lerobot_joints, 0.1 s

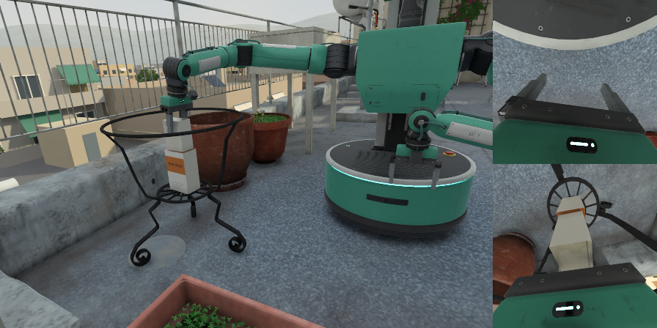R joints 112 69 -122 69 90 -84 94, 588 -691 479, -2 -19 -98, 100 -9 0, 54. L joints 46 30 -79 129 52 -102 91, 341 69 291, 0 0 -100, 0 100 0, 110. Torso joints 116. Camera 1353 27 693, -82 -47 -34, -48 88 -5
{"right_j1.pos": 112.4, "right_j2.pos": 68.6, "right_j3.pos": -121.6, "right_j4.pos": 69.3, "right_j5.pos": 90.0, "right_j6.pos": -83.8, "right_j7.pos": 94.4, "right_grip.pos": 49, "left_j1.pos": 46.4, "left_j2.pos": 30.0, "left_j3.pos": -79.3, "left_j4.pos": 128.9, "left_j5.pos": 52.5, "left_j6.pos": -102.5, "left_j7.pos": 90.9, "left_grip.pos": 100, "t1.pos": 115.7}

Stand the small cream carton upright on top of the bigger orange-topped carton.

{"right_j1.pos": 111.9, "right_j2.pos": 68.7, "right_j3.pos": -121.5, "right_j4.pos": 69.3, "right_j5.pos": 90.0, "right_j6.pos": -83.4, "right_j7.pos": 94.5, "right_grip.pos": 47, "left_j1.pos": 46.4, "left_j2.pos": 30.0, "left_j3.pos": -79.3, "left_j4.pos": 128.8, "left_j5.pos": 52.5, "left_j6.pos": -102.5, "left_j7.pos": 90.9, "left_grip.pos": 100, "t1.pos": 115.7}
